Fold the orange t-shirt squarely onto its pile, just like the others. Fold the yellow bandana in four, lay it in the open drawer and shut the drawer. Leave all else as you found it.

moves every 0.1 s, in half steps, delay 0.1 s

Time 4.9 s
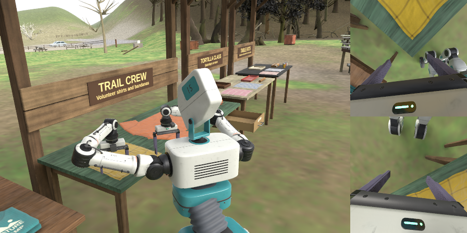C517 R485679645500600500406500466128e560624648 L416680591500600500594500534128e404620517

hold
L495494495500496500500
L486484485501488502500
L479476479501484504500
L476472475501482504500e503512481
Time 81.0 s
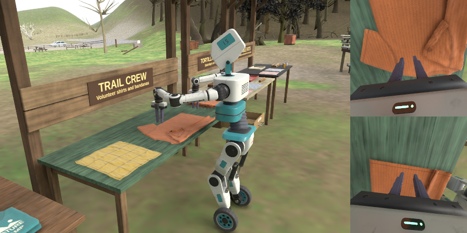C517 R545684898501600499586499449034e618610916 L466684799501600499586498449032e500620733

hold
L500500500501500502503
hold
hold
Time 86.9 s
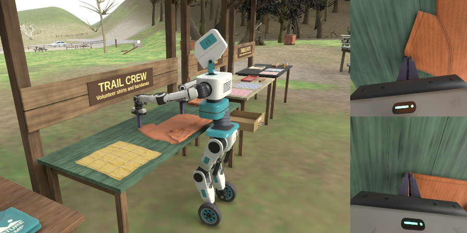C517 R513705920500600501586500449004e584619933 L419705825500600500586500449002e472627773

R508506498 L505508496
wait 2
R502508499
hold
L501506498
hold
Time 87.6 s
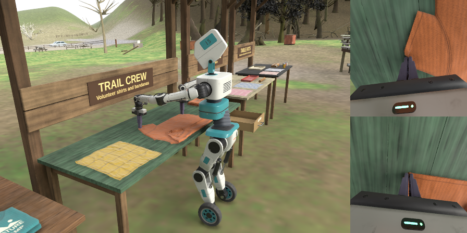C517 R513705920500600501586500449004e585619933 L420705825500600501586501449002e472627772

hold
R504500499 L503488497
R504492499 L505468496
R504486499 L505454496
R504482499 L509450493
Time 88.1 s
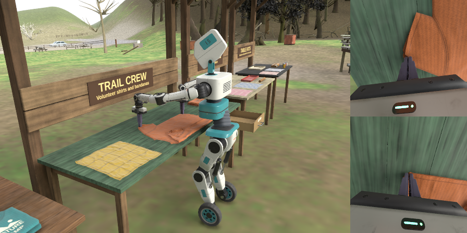C517 R514703920500600500586500449004e586618933 L420699825500600500586500449002e471625769

R505480496501500502500 L514448490498500499500
R507480496 L518444491
R509478495501502502500 L523444487499500498500
R510480493501502504500 L524448483499500496500
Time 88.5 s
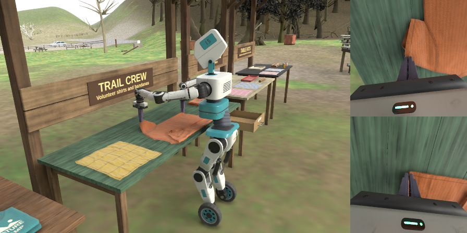C517 R516699919499600501586501449004e588616934 L424687822500600499586500449002e469621762

R507488496 L518468489
hold
hold
hold
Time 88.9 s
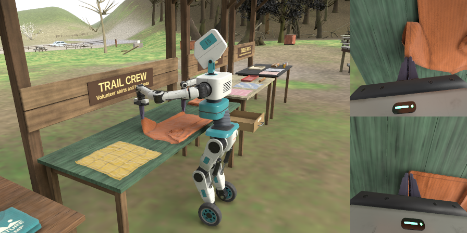C517 R516697918497600501586503449004e590616934 L427683821501600499586498449002e469620760

hold
hold
hold
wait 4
R505494496 L510484493
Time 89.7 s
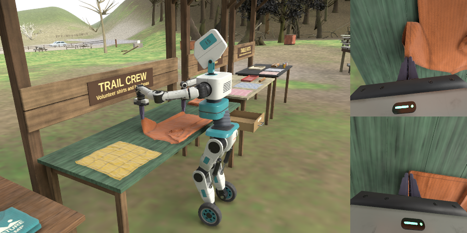C517 R516697918498600501586503449004e590616934 L427683821502600499586498449002e469620760

R510488493502500501500 L523466485499500498500
R514484492503500503500 L529458484e497480468
R514484492503498503500 L532460481499500498500
R514484492503498503500 L537462477499500496500
